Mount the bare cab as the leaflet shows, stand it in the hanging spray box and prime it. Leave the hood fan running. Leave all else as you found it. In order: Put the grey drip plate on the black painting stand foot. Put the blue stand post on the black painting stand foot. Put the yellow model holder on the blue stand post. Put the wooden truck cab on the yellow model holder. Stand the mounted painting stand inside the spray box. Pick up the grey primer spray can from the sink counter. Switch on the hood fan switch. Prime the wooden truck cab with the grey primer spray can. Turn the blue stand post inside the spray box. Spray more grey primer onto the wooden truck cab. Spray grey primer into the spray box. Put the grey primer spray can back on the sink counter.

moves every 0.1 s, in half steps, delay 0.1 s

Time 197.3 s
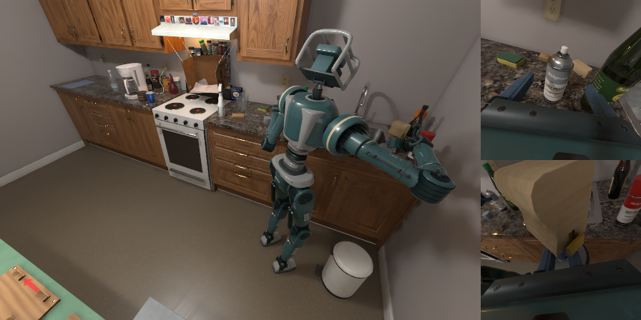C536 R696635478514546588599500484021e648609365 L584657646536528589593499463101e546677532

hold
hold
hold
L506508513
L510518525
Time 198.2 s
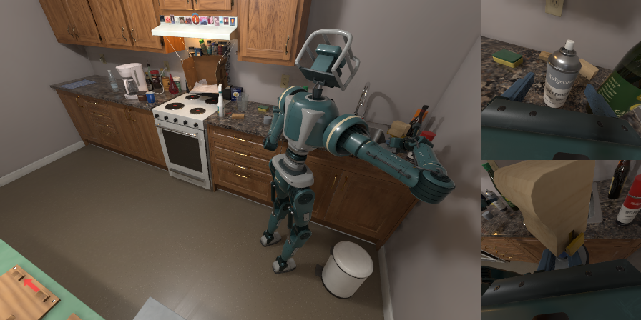C536 R696635478514546588599500484021e648609365 L588664656535528589593500464097e550679539

L519516546
L514510542e508500540
L512504533
L509502524
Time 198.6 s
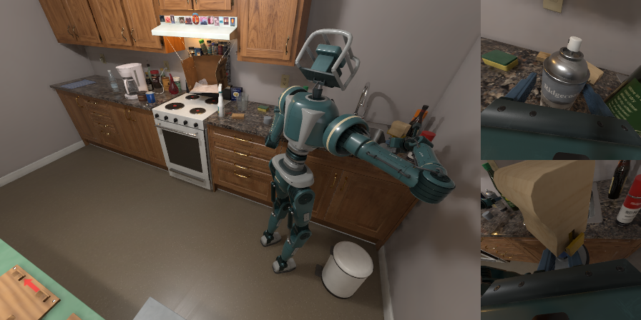C536 R696635478514546588599500484021e648609365 L591667665535528589593500463090e554680548

L504502512
L501500503500500500497
L500500500
L500500500500500500460
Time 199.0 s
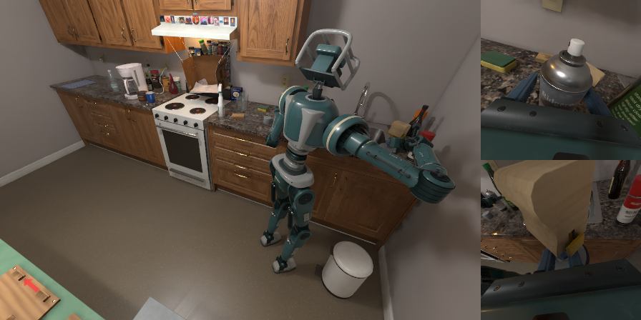C536 R696635478514546588599500484021e648609365 L592667668535528589593500463087e555680551

L500500500500500500460
L500500500500500500460
L498500499500500500460
L500500500500500500490
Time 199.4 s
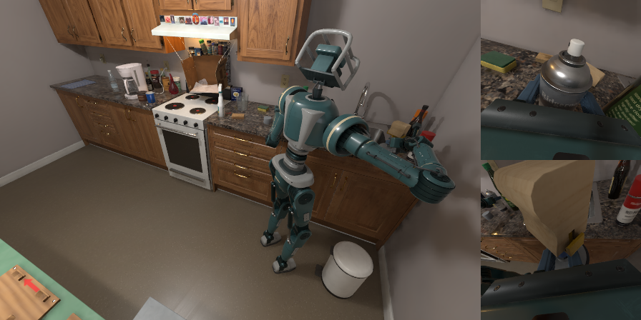C536 R696635478514546588599500484021e648609365 L592667668535528589593500463067e555680551

L500500500500500500490
L500500500500500500490
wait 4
L498490499
L499480497500502500500
L503468483502510501500
L509468463502520501500
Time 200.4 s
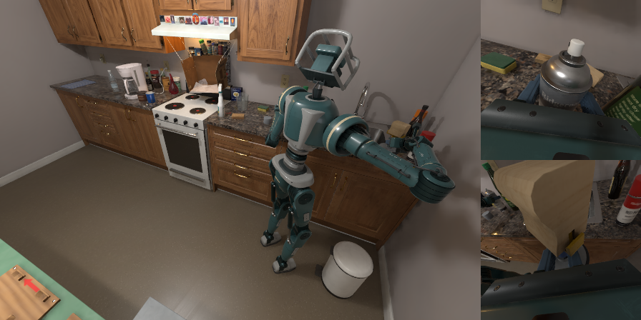C536 R696635478514546588599500484021e648609365 L593665667536528589593500462067e554680551

L513470445499528502500
L516476435499534502500
L518478432500538500500
L521478431500540500500
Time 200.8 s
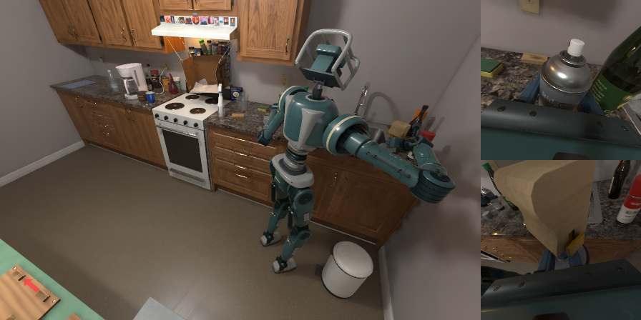C536 R696635478514546588599500484021e648609365 L595660655554529579583501444067e540675549

L526476431502540501500
L527476432503538499500
L529478433501538498500
L530476432501538498500
